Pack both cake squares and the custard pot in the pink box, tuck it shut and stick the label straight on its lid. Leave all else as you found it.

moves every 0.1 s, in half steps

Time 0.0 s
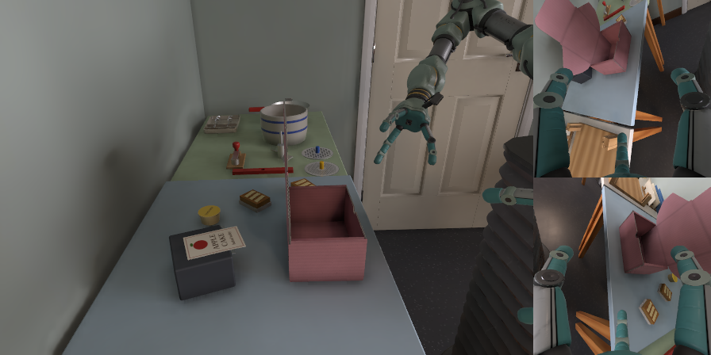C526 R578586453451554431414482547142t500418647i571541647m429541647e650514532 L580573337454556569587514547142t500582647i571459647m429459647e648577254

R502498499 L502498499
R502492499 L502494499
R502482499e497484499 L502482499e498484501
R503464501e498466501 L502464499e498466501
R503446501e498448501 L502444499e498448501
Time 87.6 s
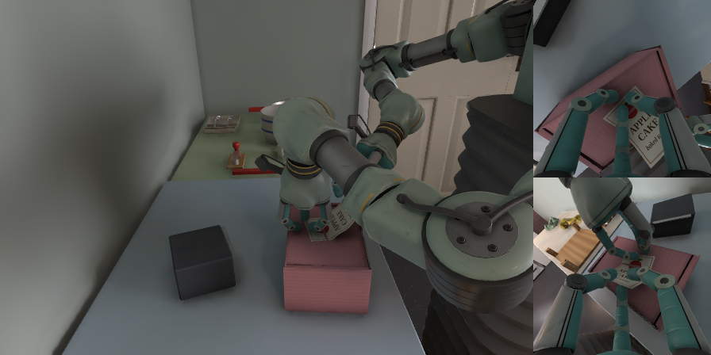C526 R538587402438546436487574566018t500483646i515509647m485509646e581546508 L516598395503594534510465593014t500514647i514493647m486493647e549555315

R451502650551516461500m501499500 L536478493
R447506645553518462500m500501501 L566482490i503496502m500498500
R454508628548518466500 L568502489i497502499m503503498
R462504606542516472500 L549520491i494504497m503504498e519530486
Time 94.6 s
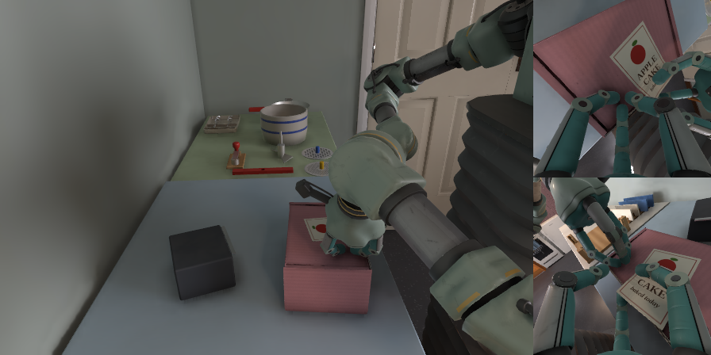C526 R542596390450534420463575555044t500470647i526515647m474515647e584558504 L533599377505587549509450586011t500514646i511494646m488493646e565566290

Rt500512500i489494500m511494500 Li503493503
R502494499t500506500i495497499m505497499 L504504501500500500500
Rt500509496i489493494m512493494
Rt500503500i497498500m503498500
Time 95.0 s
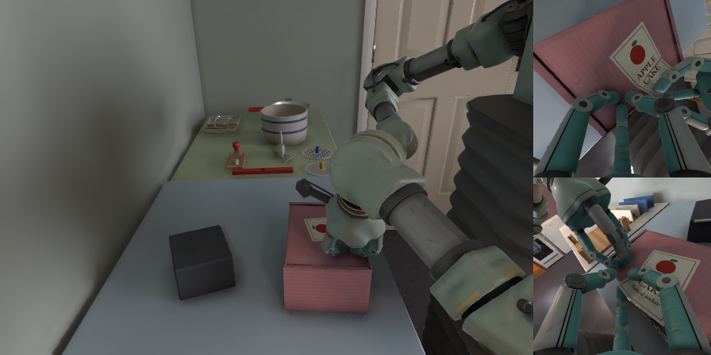C526 R542595390450534420463575555019t500482646i515509646m485509646e584558504 L533599377505587550509450586011t500514646i511493646m488493647e565567290

Rt500507497i491494496m509494496
Rt500516492i481489488m519489488 Li504493503
Rt500501500i499499500m502499500
R502500499t500507497i492496496m510494495
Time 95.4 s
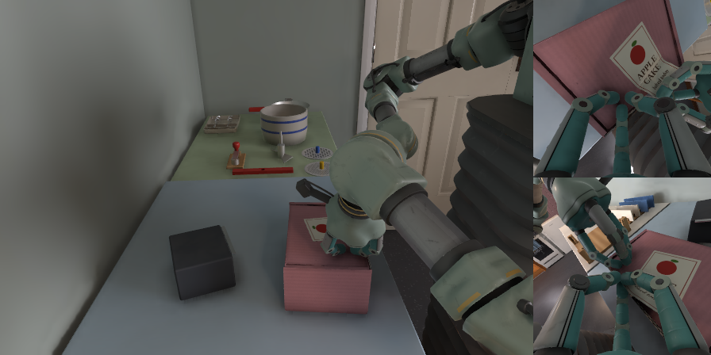C526 R542595390450534420463575555002t500489644i506503642m493505643e584558504 L533599377505587550509450586011t500514646i511493646m488493647e565567290

Rt500511494i488495493m515490489
R503502501t500507496i493498496m508494494
R500502500t500505498i495499498m507495495 L502504499i505493503
Rm507495496
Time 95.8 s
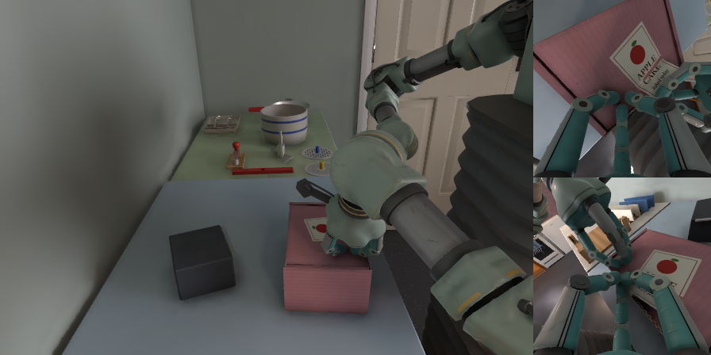C526 R542595390450534420463575555000t500490643i505502642m493504643e584558504 L533599377505587550509450586011t500514646i511493647m488493647e565567290

hold
Ri496500499m506496497 Li505492502
R500500500t500504499i498501500m504497498
Rt500502500i500502501m502499499
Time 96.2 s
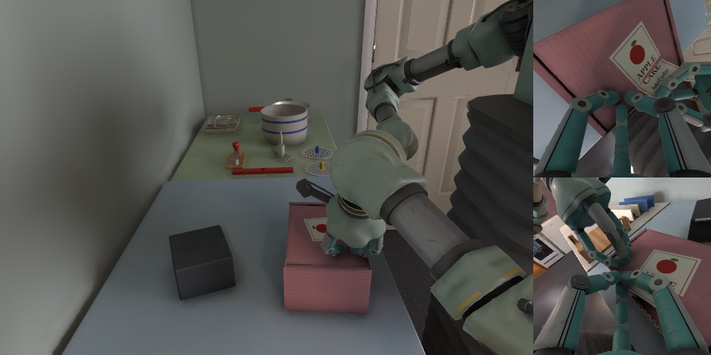C526 R542595390450534420463575555001t500489644i506502643m493503644e584558504 L533599377505587550509450586012t500514646i512493646m488492646e565567290

Rt500501500i502503501m501500499 Lm498499501
R500500500t500499500i503504502m499501500 Li504493503
Ri503504502m499502501
Rt500499500i503502501m498503501
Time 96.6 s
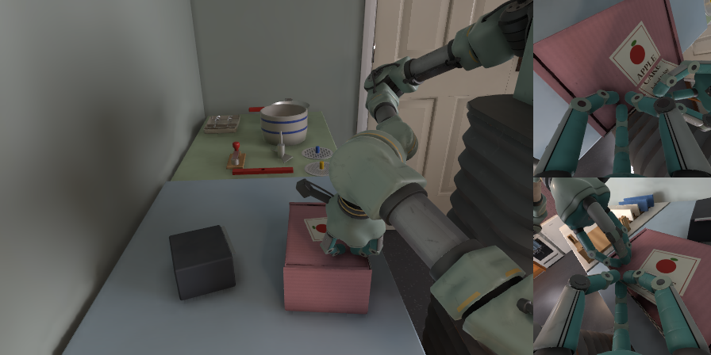C526 R542596390450534420463575555005t500488645i509506645m492503644e584558504 L533599377505587550509450586012t500514646i512493646m488493646e565567290

Ri501500500m499502501
Ri499499499m500501500
Li505493504
Rt500498500i501500500m498501500 Lm497499501
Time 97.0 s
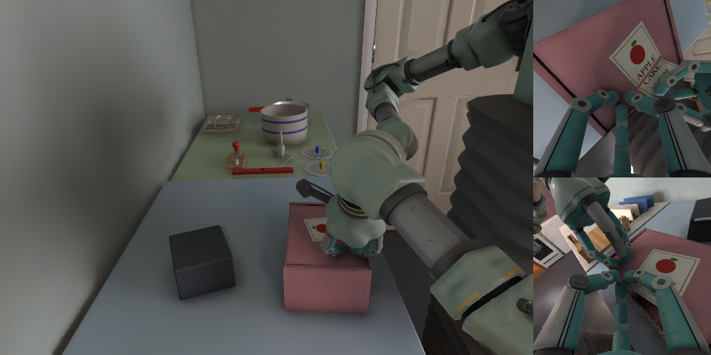C526 R542596390450534420463575555005t500487645i509506644m491503644e584558504 L533599377505587550509450586012t500514646i512493646m488493646e565567290

hold
Ri502501500
hold
R499496504501500491500 Lm499499501
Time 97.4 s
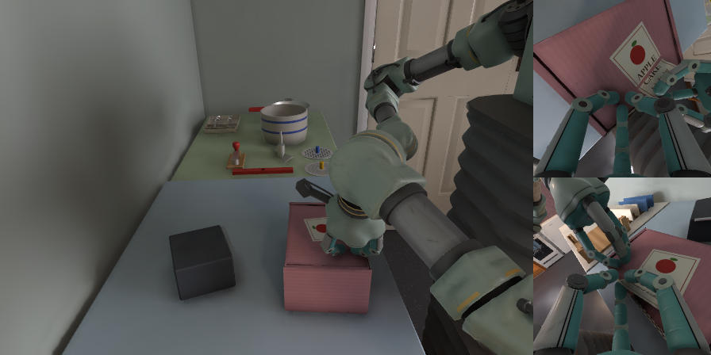C526 R542596390450534421463575555009t500485645i511506644m490503643e584558504 L533599377505587550509450586012t500514646i511493646m487493647e565566290

R497496511503500482500m499502501 Li506492504
R493496519504500472500
R490500522506500465500
R487500525504500461500
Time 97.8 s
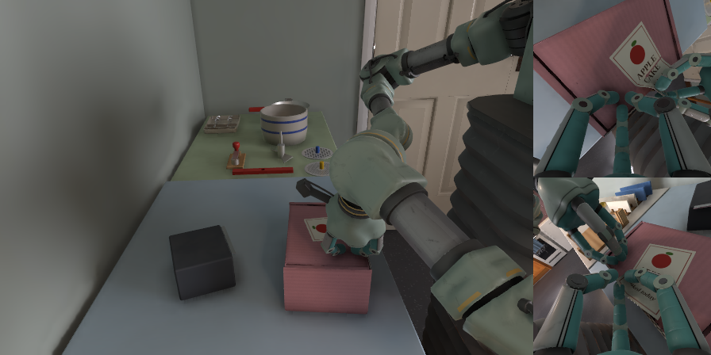C526 R542596392454541421472578556010t500485645i511506644m488502644e581552505 L533599377505587550509450586012t500514646i512493647m487493647e565566290

R486502523505500463500m501504500 Li506492503m500500501
R486502523504500467500
R490502522504500472500i499500500m504504499
Rm505504499
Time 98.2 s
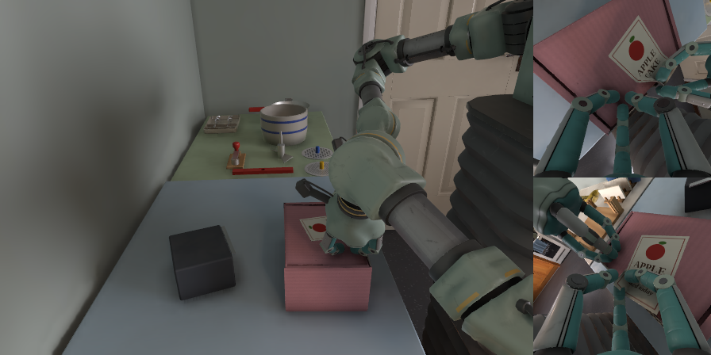C526 R540596396464551422488581558012t500485645i511506644m486504645e576541505 L533599377505587550509450586011t500514646i513494647m488494647e565567290

R499500509503500489500m506504498 Li505490503m500498500
Rm507503498
R501498504
Rm508503497 Li504489503m499498500
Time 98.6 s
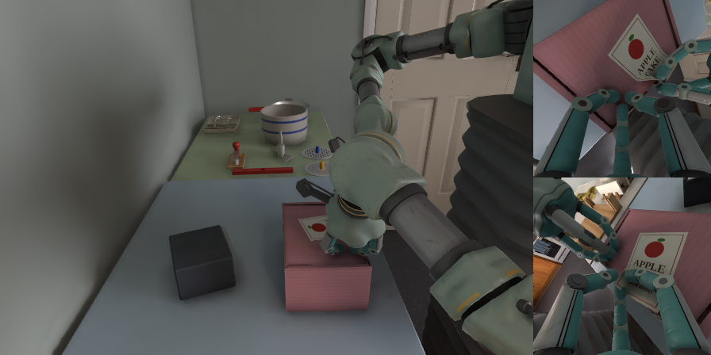C526 R539597396465552422490581558012t500485645i511506645m486504645e575538505 L533599377505587550509450586012t500514646i513494647m488494647e565567290

Rm508503497 Lm499498500
Ri498500500m509503497 Li503489503
Rm508502497
Ri498500499m508502496 Li503488503
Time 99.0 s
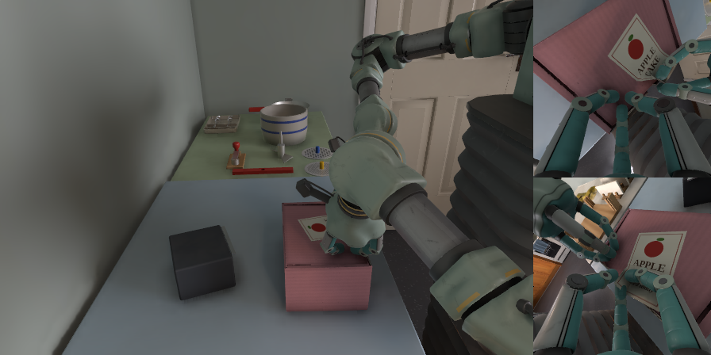C526 R539596396465552422491581558011t500485645i512507645m488504645e574538505 L533599377505587550509450586012t500514646i513494647m488493647e565567290

Ri497500499m509502496
Rt500501501i502502501m505503500
R503496497t500502501i503502502m502502502 Li502488502
R504494492t500503501 Lm500499500
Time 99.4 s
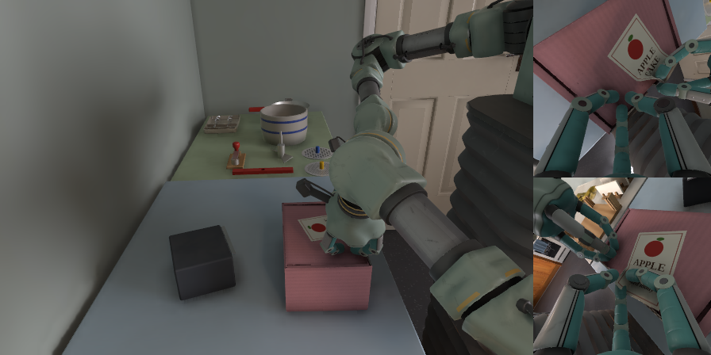C526 R540596396465553422491581559012t500486646i513508646m488505646e574538505 L533599377505587550509450586013t500514646i513494647m488492647e565567290

R502492487t500504501m503501501 Li502488502
R503492482t500504500m504499500
R500490481t500505500m504499501
R498490482m504498500 Li502489503
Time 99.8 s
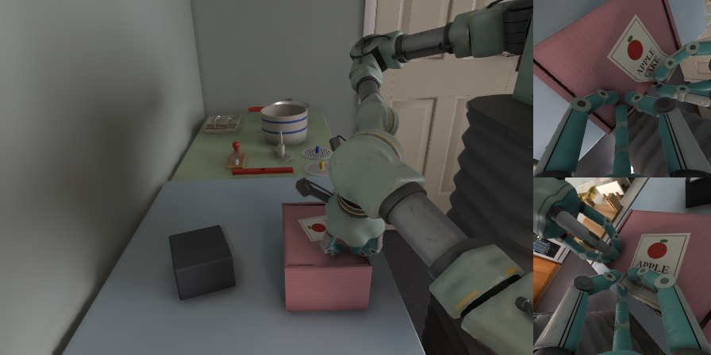C526 R540595395465553423491580559008t500490647i515509647m492505647e573538504 L533599377505587550509450586013t500514646i513493646m488492646e565567290

R498488486t500503498i496497498m502499498 Li502489503m500501500
R499486490t500506496i491494495m506496495
R498484494t500509494i486492492m510494492
R498484494t500506497i491495496m507495496
